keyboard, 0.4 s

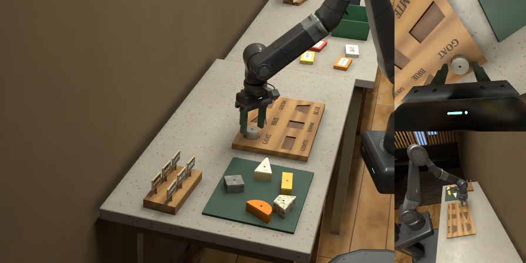R 193 935 1766, 0 100 0, -78 0 -62, 61. Base. Camera 991, 1 48 88, 100 -3 0

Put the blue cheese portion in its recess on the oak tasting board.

> d10 r33 s64 q15
